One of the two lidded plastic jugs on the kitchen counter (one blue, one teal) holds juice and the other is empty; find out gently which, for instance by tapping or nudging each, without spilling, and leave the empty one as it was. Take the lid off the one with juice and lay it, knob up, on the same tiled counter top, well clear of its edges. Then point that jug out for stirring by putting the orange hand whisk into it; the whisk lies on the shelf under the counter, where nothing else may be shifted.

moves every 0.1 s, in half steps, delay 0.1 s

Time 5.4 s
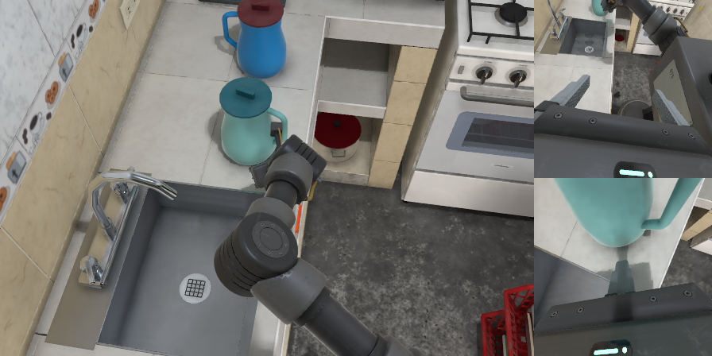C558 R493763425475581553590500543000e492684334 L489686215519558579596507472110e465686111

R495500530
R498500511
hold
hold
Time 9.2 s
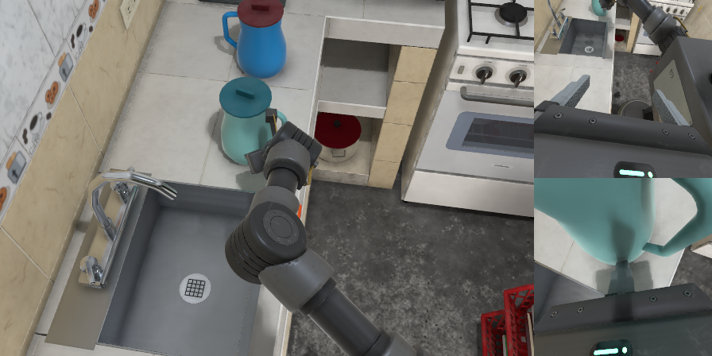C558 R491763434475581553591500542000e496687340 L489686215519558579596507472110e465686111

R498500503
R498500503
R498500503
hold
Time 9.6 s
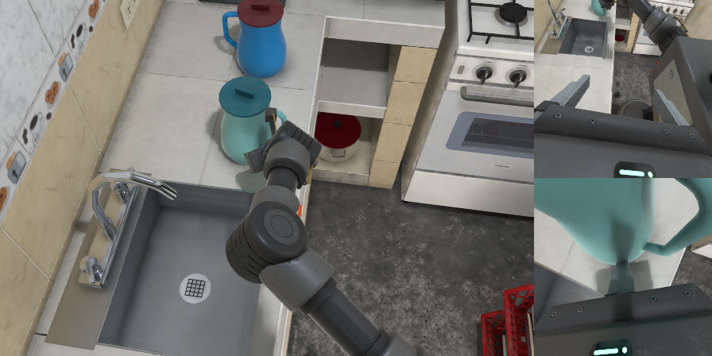C558 R490763434475581553591500543000e496687340 L489686215519558579596507472110e465686111

hold
hold
R510478481503506499540
R521452461507514500540
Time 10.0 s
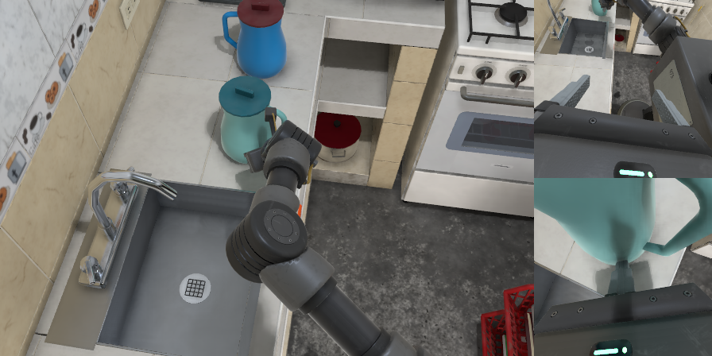C558 R491763434475581553591500542000e496687341 L489686215519558579596507472110e465686111

R523420458512526500540
R518400473514534500540
R510390492516538501540
R507390504517538499533
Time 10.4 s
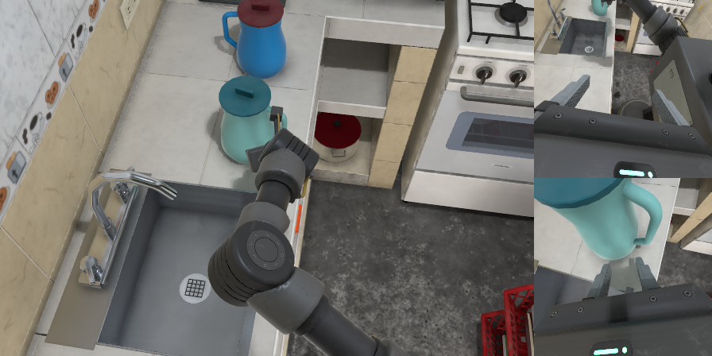C558 R494747428485576563597497526051e490680329 L489687214519558579596507472110e465686111

R503396509517538499500
R500398512517538499500
R492406516519540500500
R482418524519538500500
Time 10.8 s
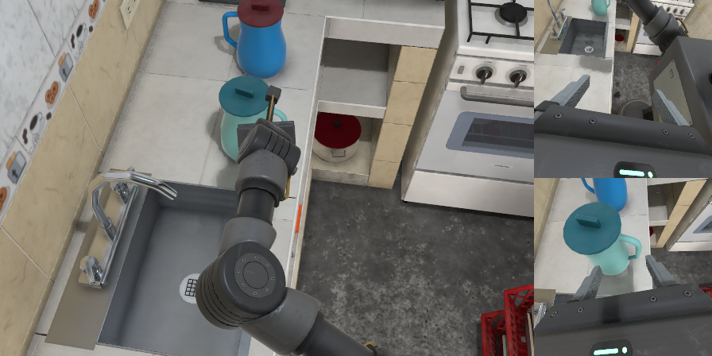C558 R495728430502569573600496500076e487675318 L489687215519558579596507472110e465686111

R466440537519538500500
R454458551517538499500
R447478559517536499500
R445490562516532498500
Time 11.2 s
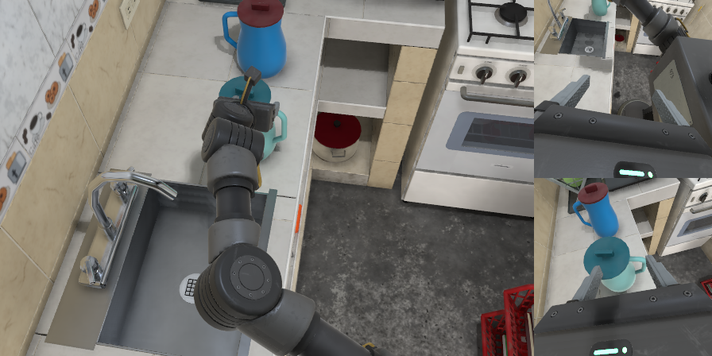C558 R488716437522560577597498474076e486678319 L489686215519558579596507472110e465686111

R459500552512524500500
R477504542509516501500
R491504525
hold
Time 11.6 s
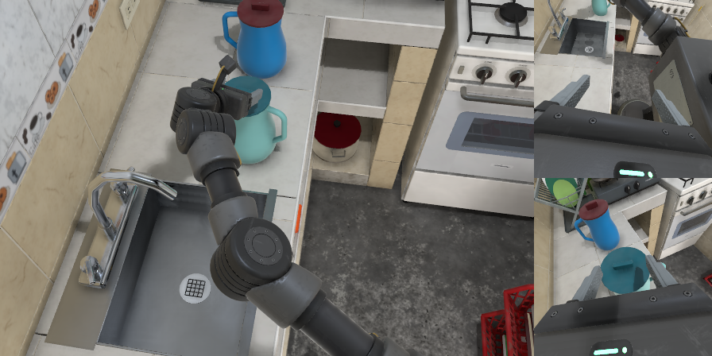C558 R481716447534554577591500459076e490686332 L489687215519558579596507472110e465686111

hold
hold
hold
R501520506
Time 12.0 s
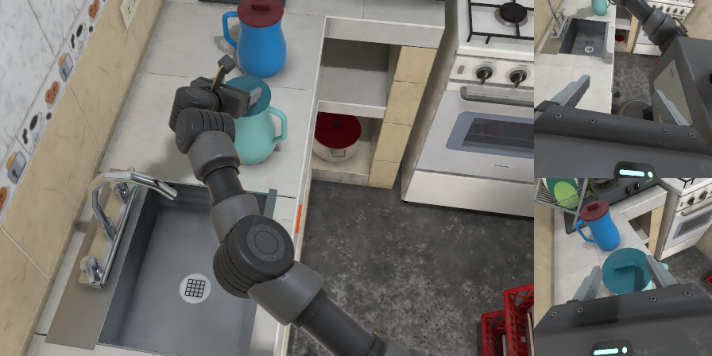C558 R481716447534554577591500460076e491687334 L489687215519558579596507472110e465686111

R502538511
R504544519
R506532523
R510524525
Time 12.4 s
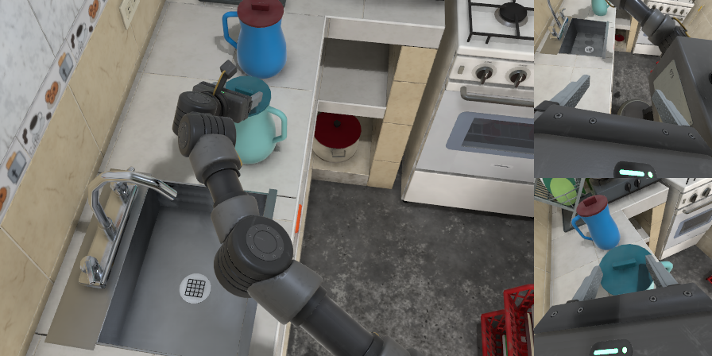C558 R481722450534554577592500460076e491690336 L489687215519558579596507472110e465686111

R510516521
R508508513
hold
R500500500
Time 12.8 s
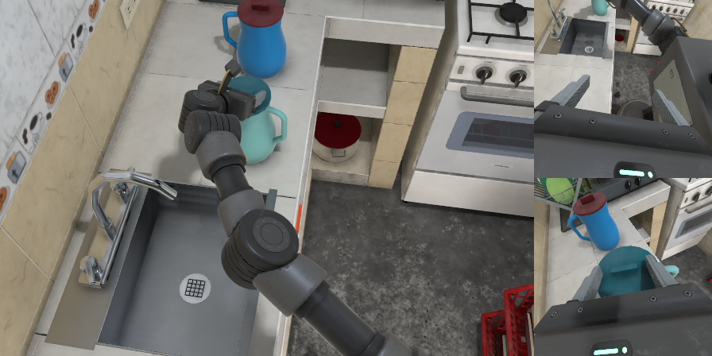C558 R483725453534554577592500460076e493693340 L490686215519558579596507472110e465686111

hold
hold
R502500501500500500460
R502500501500500500460
R500500500500500500460
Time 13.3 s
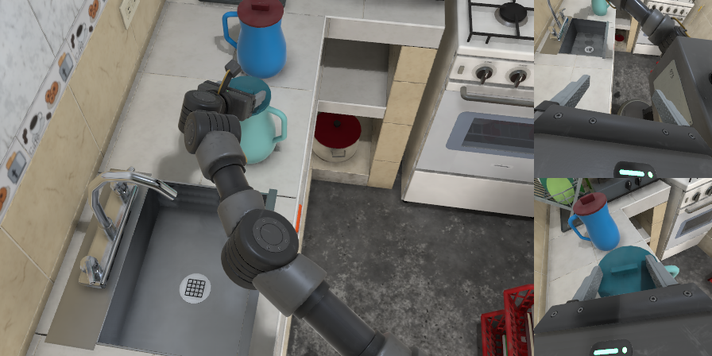C558 R483725453534554577592500460076e493693340 L489686215519558579596507472110e465686111

R501498498500500500460
R501498498500500500460
R498500499500500500460
R500500500500500500490
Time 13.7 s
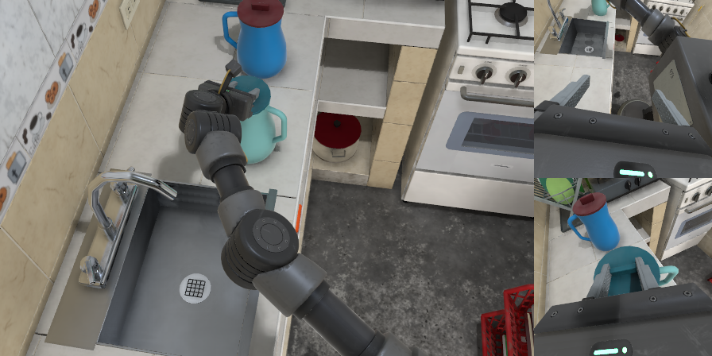C558 R483725453534554577592500460043e493693340 L489686215519558579596507472110e465686111

R500500500500500500490
R497486501500500500490
R496460499500498500500
R480448501500490500500
